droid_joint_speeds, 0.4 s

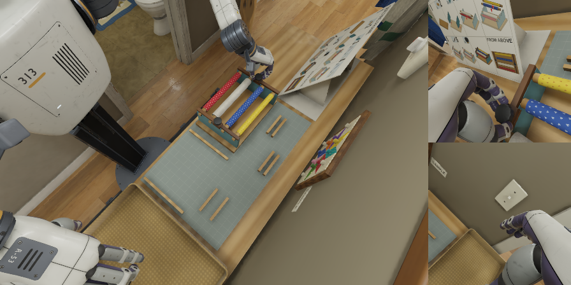R joints 102 63 -66 128 -98 98 -117, 444 -230 437, 0 0 -100, 100 0 0, 96, tips 15 -12 123, 21 106 124, 4 106 125, -13 107 122, -28 104 102. L joints 99 74 -123 115 41 -67 99, 499 425 138, 0 1 -100, -76 -65 0, 22, tips 14 -27 124, 23 -65 125, 6 -63 125, -10 -42 56, -22 -42 51. Torso joints 815. Base. Camera 593 -128 802, -18 32 -93, 90 44 -2

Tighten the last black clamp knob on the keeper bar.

[0.00, 0.00, 0.00, 0.00, 0.00, 0.00, 0.00, 0.00, 0.000, 0.000, 0.000, 0.000, 0.000, 0.000, 0.000, 0.000, 0.000, 0.000, 0.000, 0.000, 0.000, 0.000, 0.000, 0.02, 0.21, 0.00, -0.02, 0.03, 0.53, -0.79, 0.93, -0.001, -0.002, -0.001, 0.000, 0.000, 0.000, 0.000, -0.003, 0.002, 0.000, 0.000, 0.000, 0.000, 0.000, 0.000, 0.000, 0.000, 0.000, 0.000]
